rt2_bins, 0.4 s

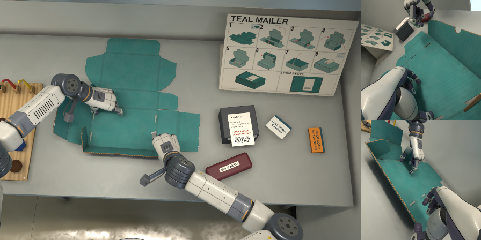R 471 -140 882, 12 5 -99, 90 42 13, 28, tips 16 17 106, 16 76 107, 6 43 74, -10 40 66, -22 39 60. L 619 58 836, 1 0 -100, 3 100 0, 48, tips 15 -3 123, 15 -88 124, 6 -44 74, -10 -40 66, -21 -39 60. Base. Camera 104 -216 2201, 34 1 -94, 4 -100 0

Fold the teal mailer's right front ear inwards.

0 126 127 128 129 129 123 181 128 128 128 128 128 128 128 128 128 128 128 128 128 128 128 128 128 128 128 128 128 132 127 127 128 128 128 128 128 128 128 128 128 128 128 128 128 128 128 128
